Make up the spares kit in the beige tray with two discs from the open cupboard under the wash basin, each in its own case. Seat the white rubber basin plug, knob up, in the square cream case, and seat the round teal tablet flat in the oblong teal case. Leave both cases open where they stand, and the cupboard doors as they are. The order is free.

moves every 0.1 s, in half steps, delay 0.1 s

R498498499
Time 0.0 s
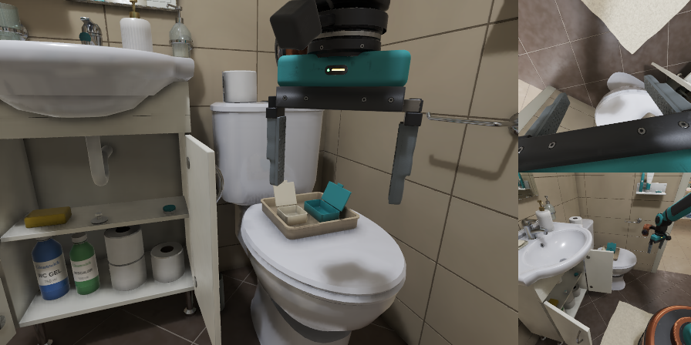C516 R517527322500600500410500544110

R493500503504500498500
R485502512509500494500
R469508525518498488500
R455512540528496482500
R438520555536496478500
R423522567541494474500
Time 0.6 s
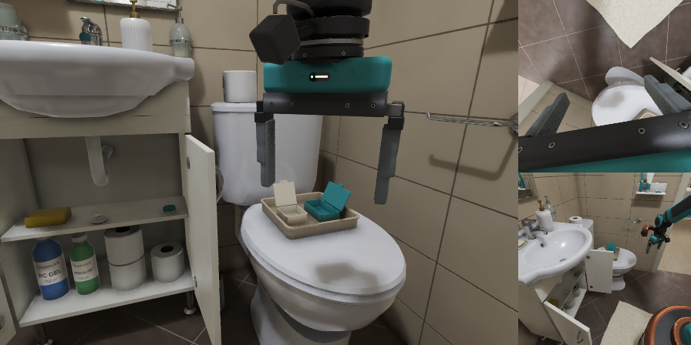C516 R513528325505600507410501543110

R409528577543494473500
R397530586545492474496
R387534589544490476500
R381536592539488480491
R376538591534488484500
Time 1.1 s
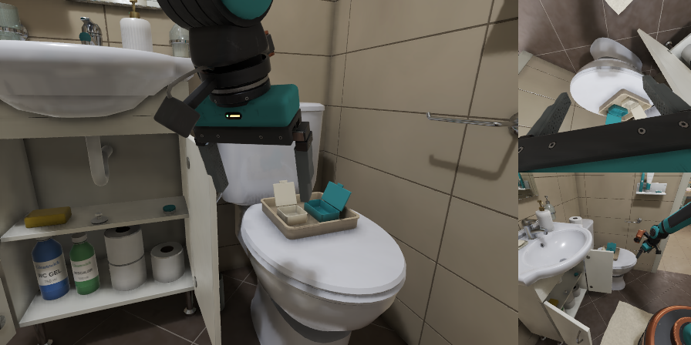C516 R497534340520592533409505540106

R374540592528486490491
R372542591522484495500
R369544592517482499491
R366544592513482501500
R362546592509482504491
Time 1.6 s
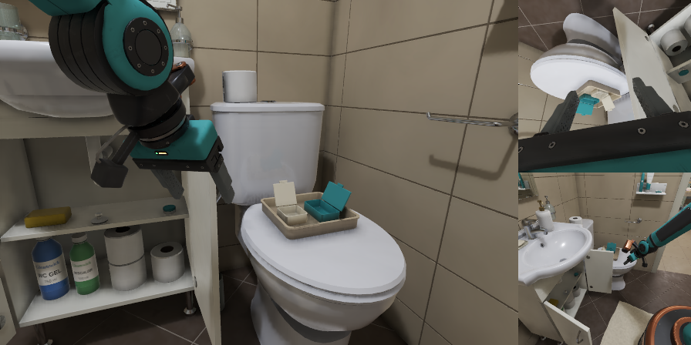C516 R475542357523583551406506533079

R362544592507482504500
R362546592504482505491
R363546590504480505500
R363546590504480505491
R366546589504480505500
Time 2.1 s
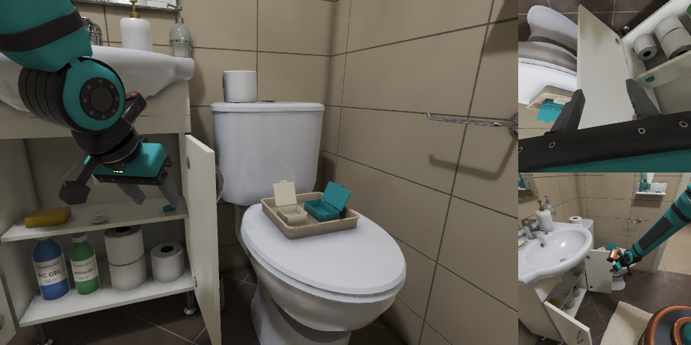C516 R450552374515581557402503522061

R367548590502482504491
R369550589502482504500
R370550590504482505500
R372550591507482504500
R375548593509482504500
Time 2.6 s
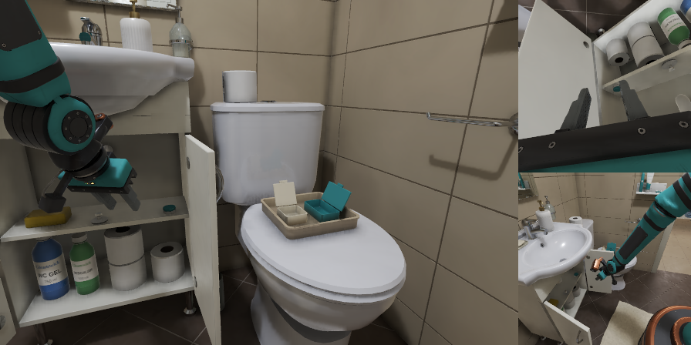C516 R426561391507580559401501510043

R376548596513482501500
R378546600518482502500
R380546604522482502500
R385546607529484502500
R395546606534484503500
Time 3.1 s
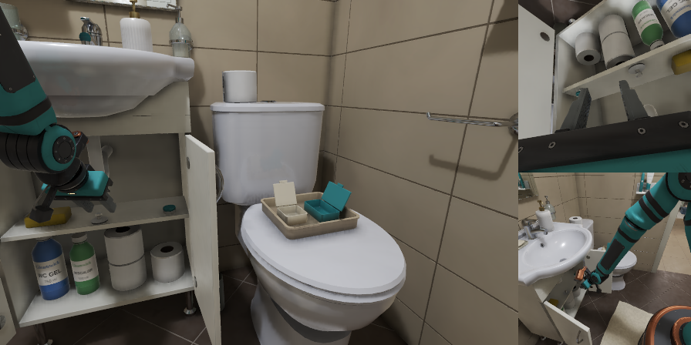C516 R403571410499575566400499499043

R410546606537486502500
R432540594534486503500
R454532575528490501500
R475522550521492501500
hold
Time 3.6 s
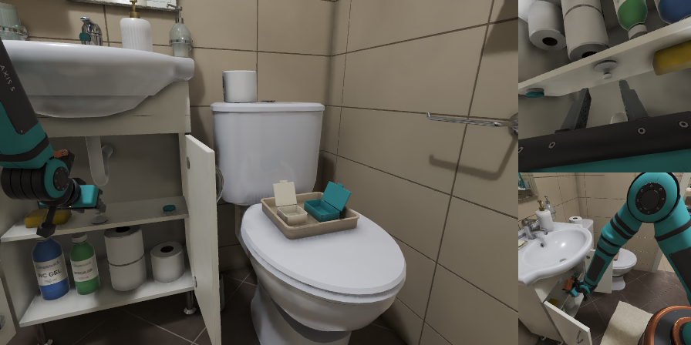C516 R387580429492561579400500490043

hold
hold
hold
hold
hold
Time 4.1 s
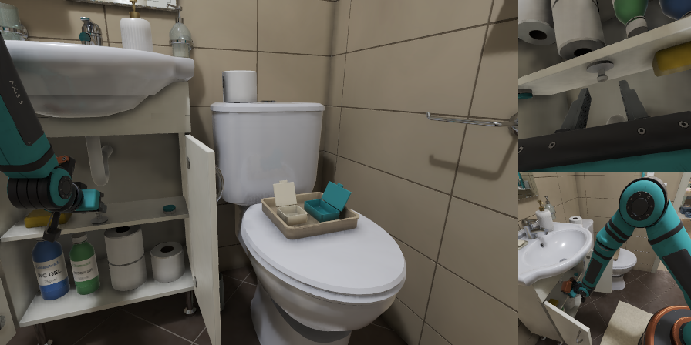C516 R385581433490556582401500488043

R500496500
R501494498
hold
R501494498
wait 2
R501502503496500500495
R501508506489500498491
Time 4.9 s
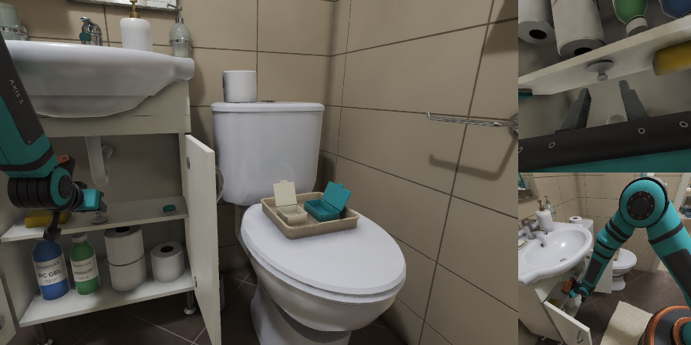C516 R386581433490556582401500488043

R499518516485500497500
R497526527482500498500
R497526531487500499500
R497522531
R498512522
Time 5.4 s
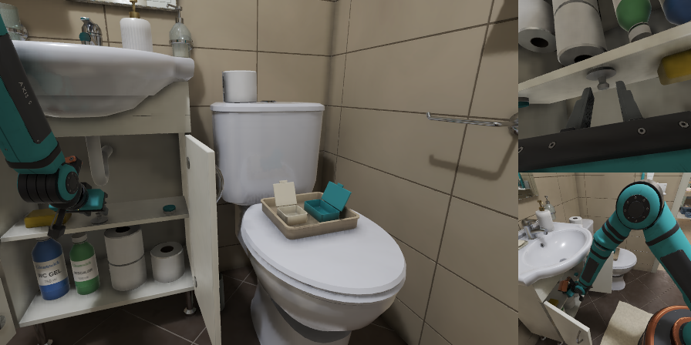C516 R385586437491564577401500488034

hold
hold
hold
R501496498500500500477
hold
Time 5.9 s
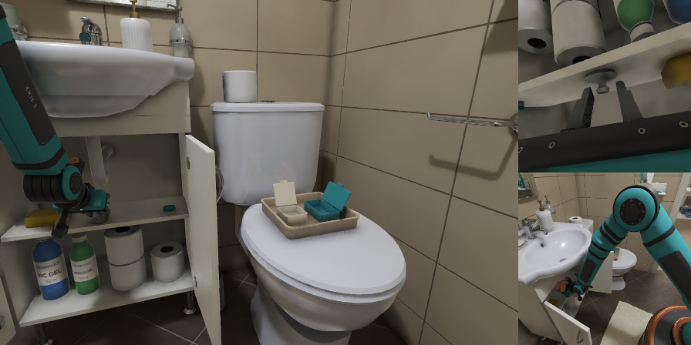C516 R385587439491564576401500488034

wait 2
R501496498
R503486492503500499500
R503478485504500500500
R503470481506500502500
R504470479506500502500
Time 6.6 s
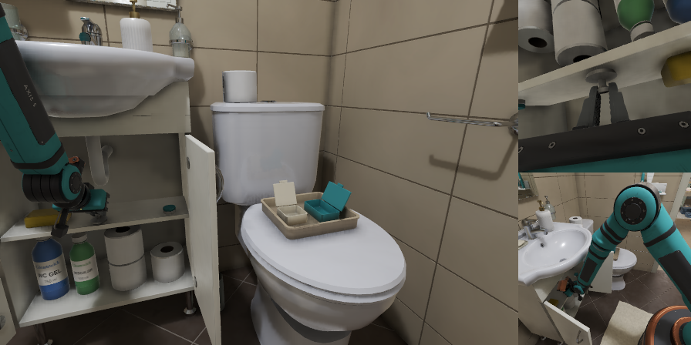C516 R385586439491564577401500488014

R504476486
hold
hold
hold
hold
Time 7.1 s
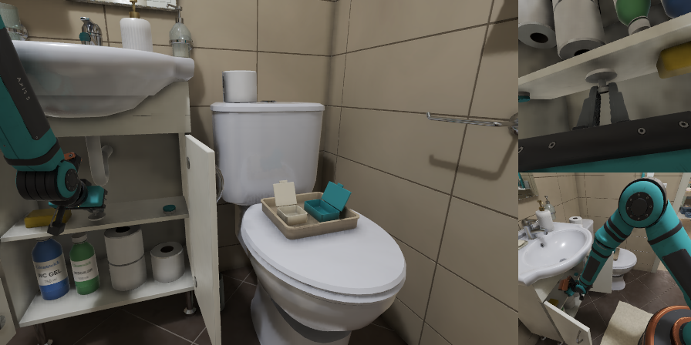C516 R386582436491562578401500488014

R508490481
R515482462500498500500
R534468436496496500500
R551454418494492498500
R571440408489488498500
R586432403487486499500
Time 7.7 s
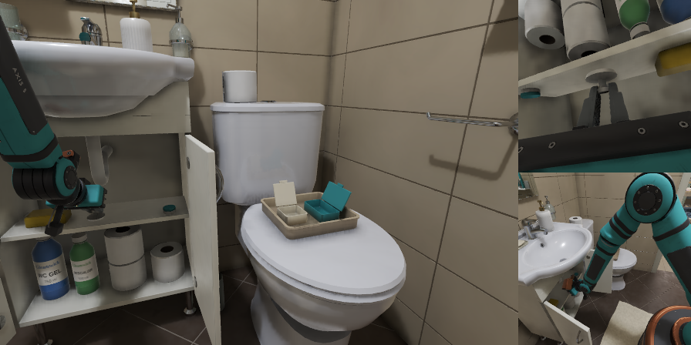C516 R390579429489563577401500486014

R598424408485484497500
R602418413485484497500
R604410420486486496500
R604404427488488497500
R607398434491490496500
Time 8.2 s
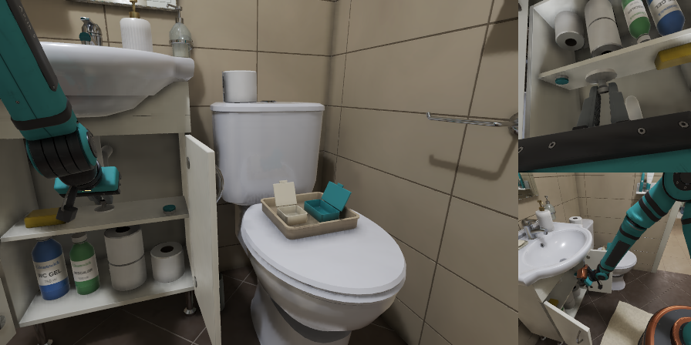C516 R407565412483569570403500476014

R606396440491492496500
R607392445492494497500
R606390450492494497500
R610388455
R611390458495498497500
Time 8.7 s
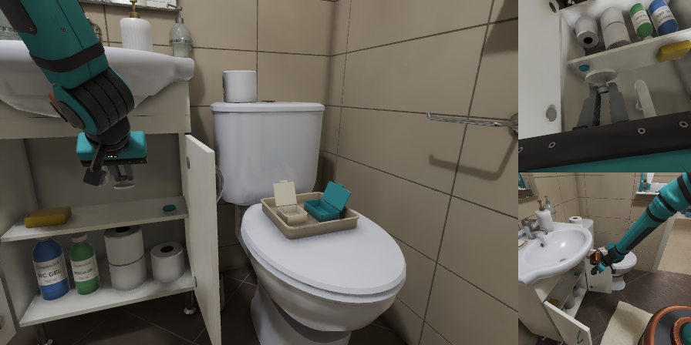C516 R427546400479573565404500470014

R615390462495500497500
R615394465493500496500
R622398470
R627406473492502497500
R635418476
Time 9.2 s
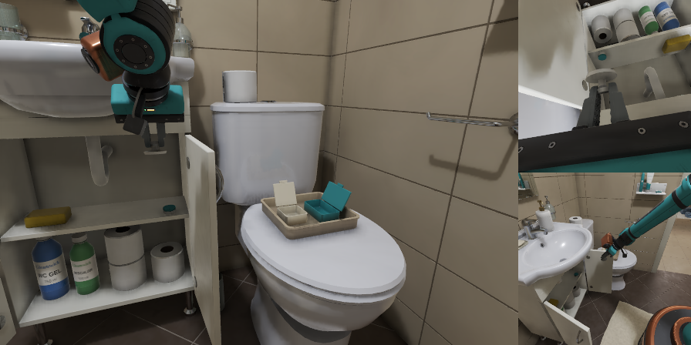C516 R448525393480575563405500469014

R642434480494504498500
R648460484495504497500
R652486489495504497500
R653516496497506498500
R650538500
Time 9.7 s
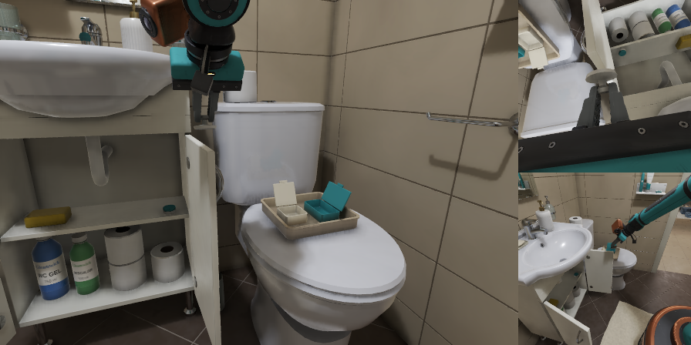C516 R475514389481578560404500471014

R644560505500506500500
R636574507
R628588512504504500500
R622594515509504501500
R616600520513506501500
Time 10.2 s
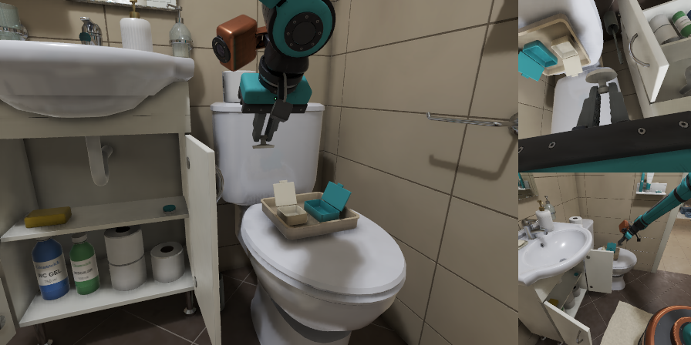C516 R502525390483578560404499473014

R608604525515506503500
R591604535519506503500
R570598543524504504500
R546580544524504504500
R524556540519502503500
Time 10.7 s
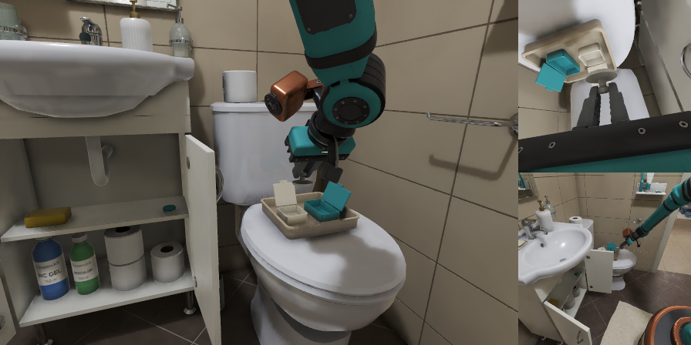C516 R522545395483571568403499476014

R509532527513502501500
hold
hold
hold
hold
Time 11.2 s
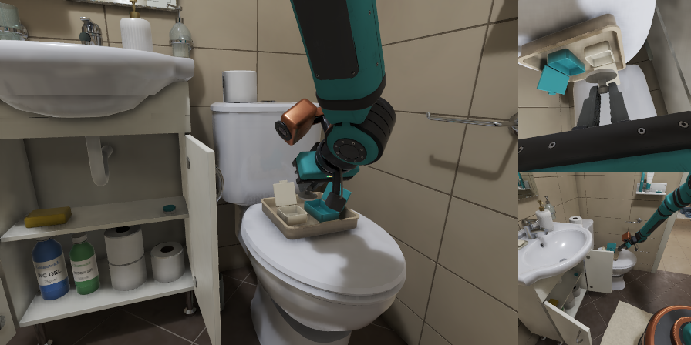C516 R525553400483564575403500477014

hold
R498498499
hold
R496498500
hold
R496498500
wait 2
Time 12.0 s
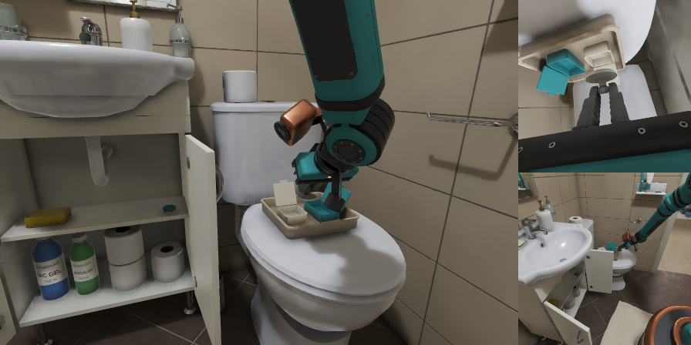C516 R525553401483564575403500477014

R497500501494500498500
R497500505488502497500
R495504511477502495500
R494504520468504494500
R492506545467506493500
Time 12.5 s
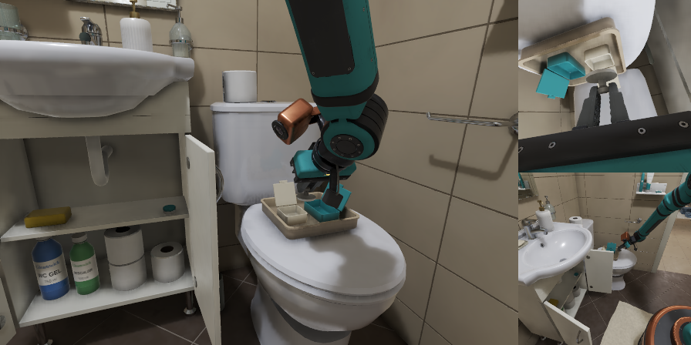C516 R524554401484569570403500478014

R491508573469506492500
R487518597489502495500
R486530603509498501500
R487540587526496505500
R486546565533496507500
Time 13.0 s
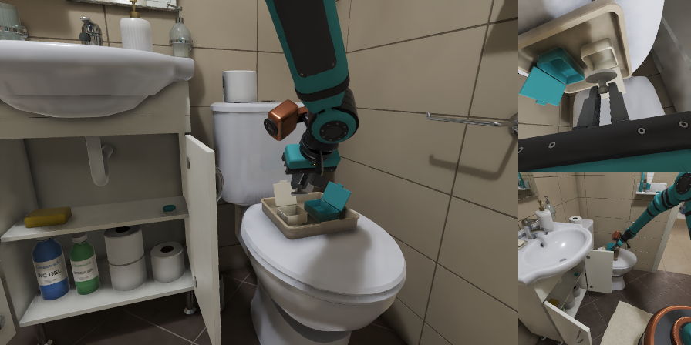C516 R523558416487577562402500479014

R492542542533496507500
R495534526527498506500
R499522513
hold
hold
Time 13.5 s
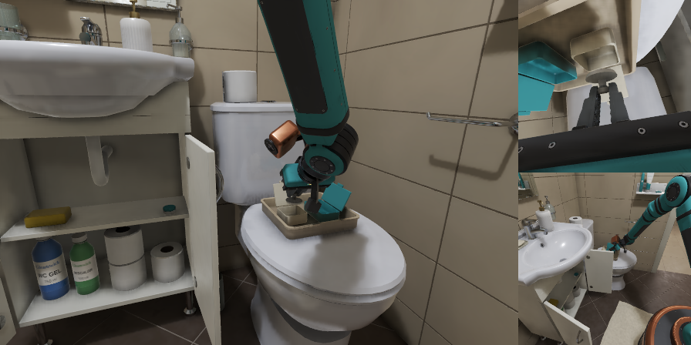C516 R521565424482565574403500477014

R498498499503500499500
R498498499
hold
hold
R496510509
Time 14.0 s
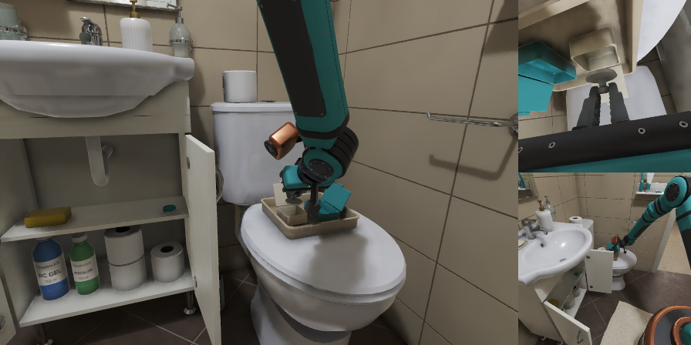C516 R521565424483564575403500477014

R495522518
R495538523
R497546519
R498548511
R498548503
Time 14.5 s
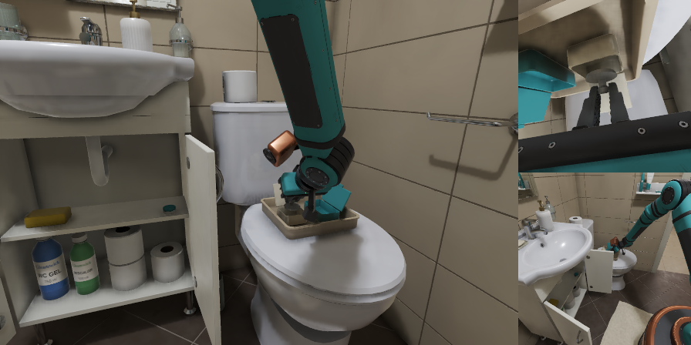C516 R521571427482564575403500477014

R499538502
R498528499
R498518499
R498508499500500500510
R498500499498500499509
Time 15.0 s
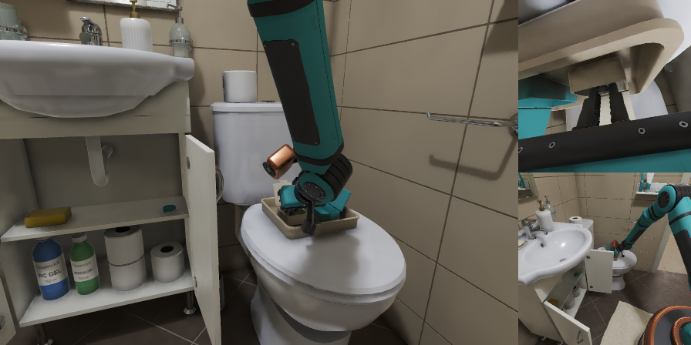C516 R521578427483564575403500477014

hold
hold
R500498500500500500500
R500498500
hold
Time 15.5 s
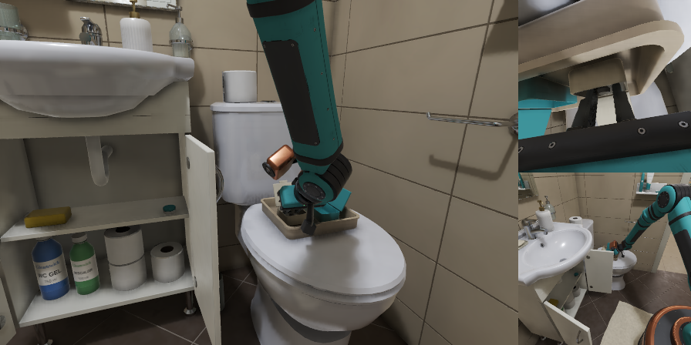C516 R521579427483565574403500477023

hold
R501480491
R501462484
R503436473
R500418467498500499500
R489398462492500497500
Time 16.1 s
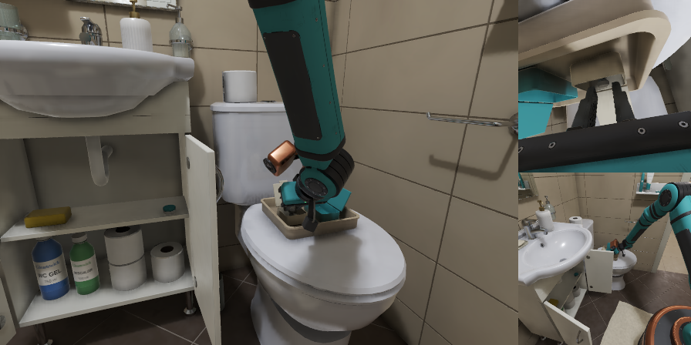C516 R521575425483564575403500477023

R474380459488498497500
R458368458483498496500
R446366458482498495504
R436368459482498495500
R427372458482496495503
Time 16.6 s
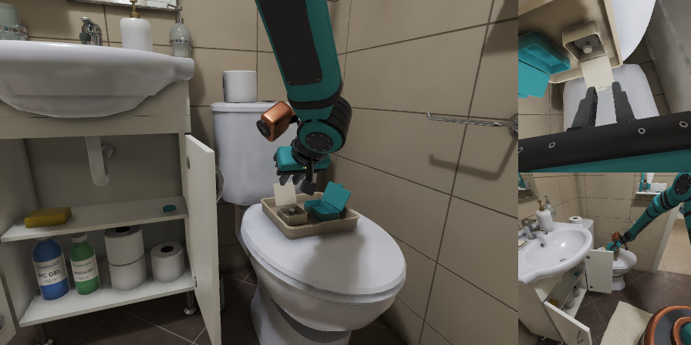C516 R516553418483570570403500477027

R417378456486496496500
R407382456488496497504
R398392455492494497500
R389400454494494498505
R380414453496492500500
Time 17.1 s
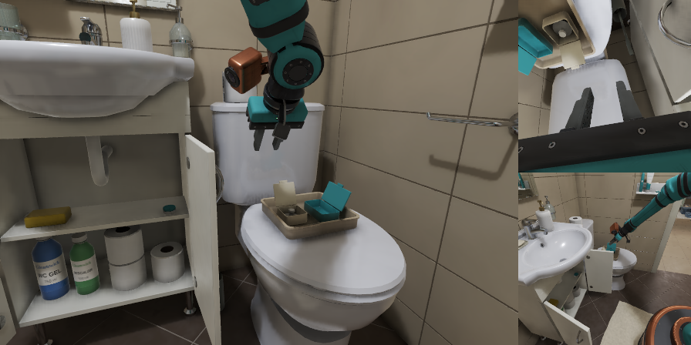C516 R501530410484576562403500474034

R371426452499492502504
R363444454502492501500
R357462455503492502505
R354486460506492502500
R354508465508492503505
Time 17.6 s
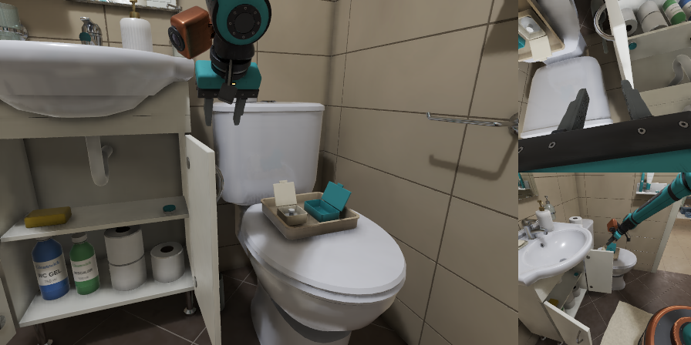C516 R476517402481577561405501470048

R356534476509492504500
R364558486508496505504
R379580503507498504500
R394598517507502504503
R412612533505504503500
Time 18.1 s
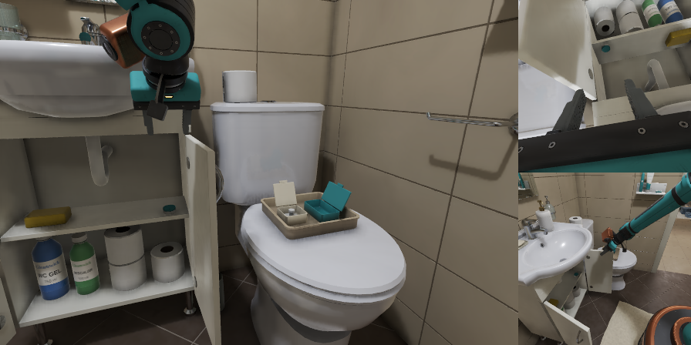C516 R449523398478573564406500467057

R427620546505508503500
R442624560504510500500
R453624569506510502500
R462620580506512502500
R470614590508512503500
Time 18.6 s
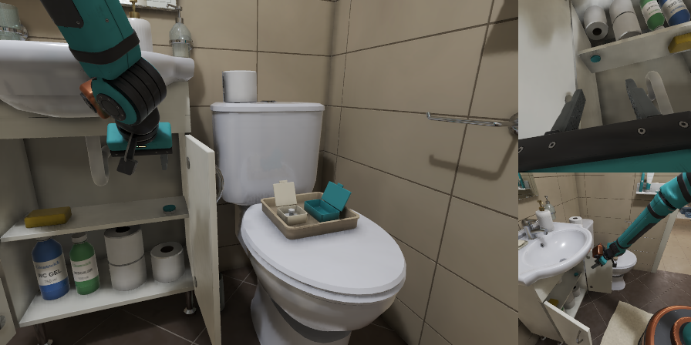C516 R435546407480571568404500471060

R478608600511512502500
R484600609512512503500
R489594617512512503500
R493588622511512502500
R495580618506512502500
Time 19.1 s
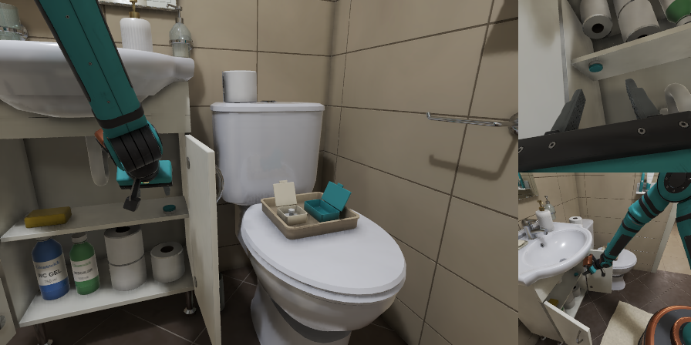C516 R430567426484567573402500478060

R494570608503512499500
R497554586498510499500
R497540563496508500500
R498522537
hold
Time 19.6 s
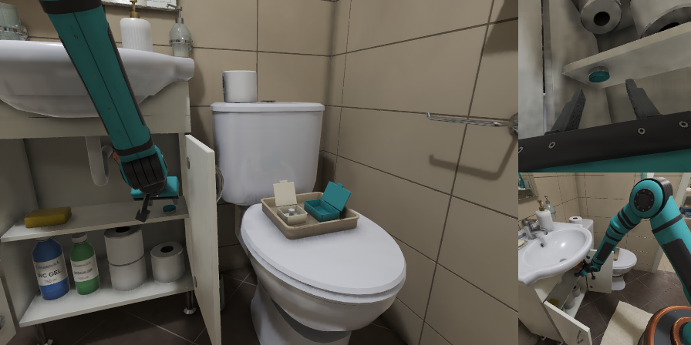C516 R429581446489566574401500485060

R500502507
hold
hold
hold
hold
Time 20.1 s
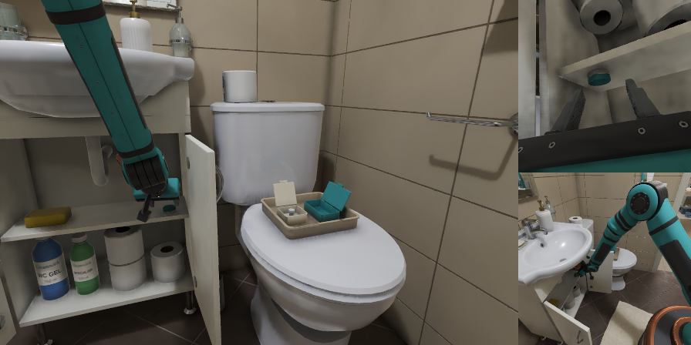C516 R429583448490567574401500486060

hold
R501494498
hold
R504494498
hold
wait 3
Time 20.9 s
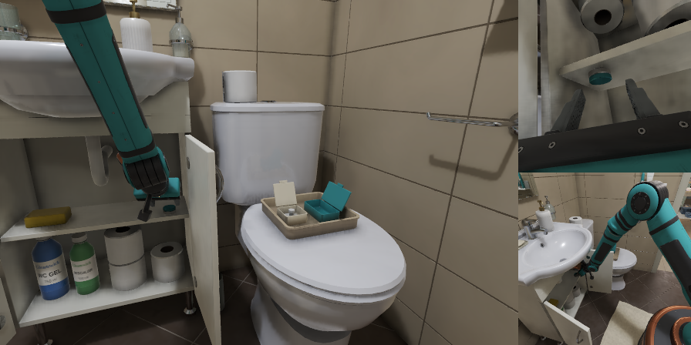C516 R430583448490567574401500486060

R501506506500506500494
R503518514500510500492
R504526527500512500500
R503530535500512500500
R502524537
R499520535
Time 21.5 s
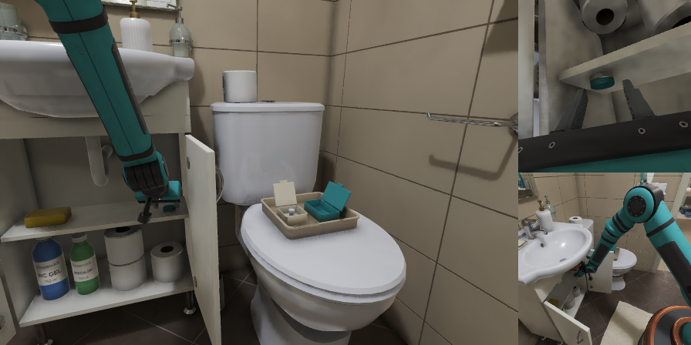C516 R430586452494567574400500491052

R499510523
hold
hold
R500498500
R500498500501500498479
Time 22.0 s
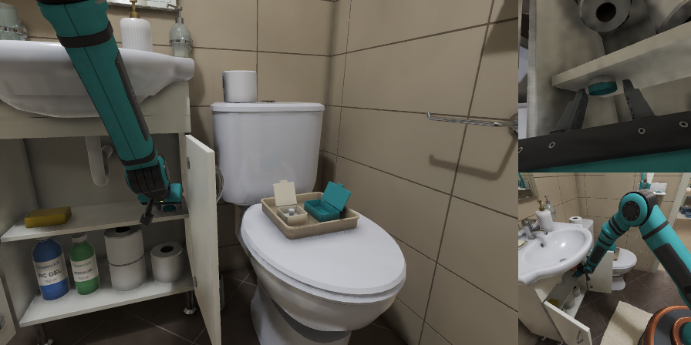C516 R430589456495567574400500494052

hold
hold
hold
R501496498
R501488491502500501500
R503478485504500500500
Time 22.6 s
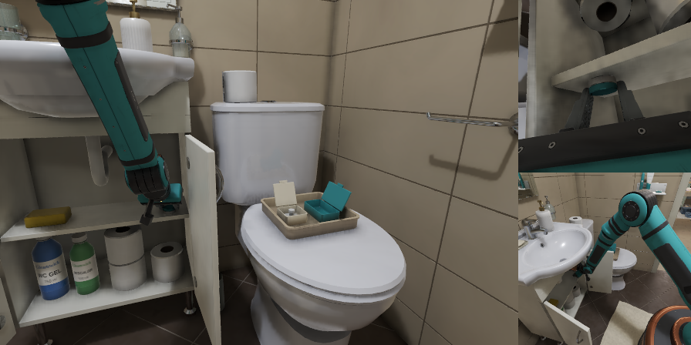C516 R430589456496567574400501494036

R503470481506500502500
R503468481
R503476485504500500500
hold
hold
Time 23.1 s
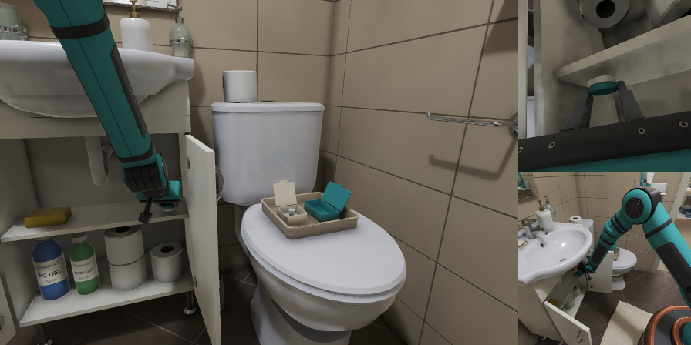C516 R430585453495565576400500493036

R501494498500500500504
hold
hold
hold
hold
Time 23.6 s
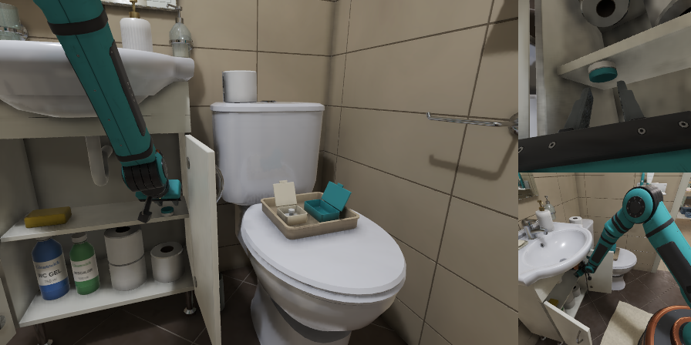C516 R431584453495565576400500493037

R501498498502500501515
hold
R498498499500496500500
R497500498496492500500
R495504497494488498500
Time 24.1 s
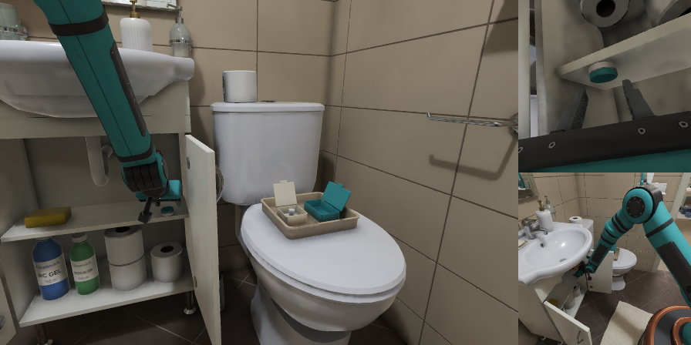C516 R431585453495564576400500493052

R496510495493488500500
R496520495
R498524496496494500500
R498520499
hold
